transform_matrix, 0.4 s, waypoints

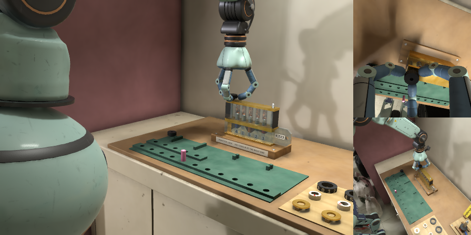R 556 39 123, -1 -1 -100, -22 -97 1, 30, tips 0 -23 132, 20 11 132, -20 12 133. Base. Camera -265 -565 341, 68 68 -26, 71 -70 1
matrix: 0.974 -0.225 -0.009 0.556 -0.225 -0.974 -0.007 0.039 -0.007 0.009 -1.000 0.123; gripper: 0.030; thumb: 0.000 -0.023 0.132; index: 0.020 0.011 0.132; middle: -0.020 0.012 0.133
base: 0.000 0.000 0.000

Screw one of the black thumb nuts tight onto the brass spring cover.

matrix: 0.784 0.621 -0.006 0.556 0.621 -0.784 -0.011 0.038 -0.012 0.005 -1.000 0.123; gripper: 0.031; index: 0.021 0.012 0.133
